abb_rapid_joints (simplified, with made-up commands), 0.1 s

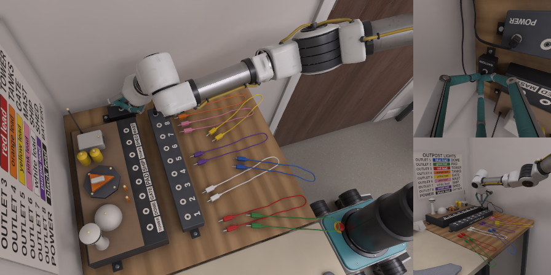R joints 56 28 -46 42 20 -66 -55, 789 -549 66, 35 -45 -82, 43 86 -28, 0, tips 0 -9 198, 0 1 198, -7 0 199. Torso joints 423. Base. Camera 756 39 802, -20 -47 -86, -95 32 5
MoveAbsJ [56.4,27.8,-45.6,41.5,20.0,-65.7,-55.0], v10, fine, tool0;
g_MoveTo 0.0;
Set_thumb [0.0,-9.4,198.5];
Set_index [0.1,0.6,198.2];
Set_middle [-6.6,-0.4,198.6];
Set_torso [422.6];
Set_base [0.0,0.0,0.0];

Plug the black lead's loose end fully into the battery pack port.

MoveAbsJ [56.5,26.9,-46.0,39.0,20.6,-64.2,-55.4], v100, fine, tool0;
Set_thumb [0.0,-3.4,197.2];
Set_index [-5.2,-3.2,195.8];
Set_middle [3.2,-1.8,196.0];
Set_base [-0.2,-0.1,0.0];
